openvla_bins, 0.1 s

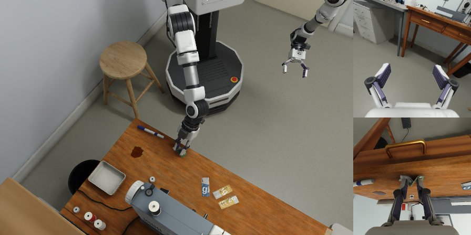R 14 133 1232, -29 76 58, 77 54 -33, 23. L 605 -217 1500, -19 96 -21, -98 -20 -7, 96. Camera 1920, -4 -49 -87

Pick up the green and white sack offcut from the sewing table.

127 125 123 128 130 127 34 128 128 128 128 128 128 255
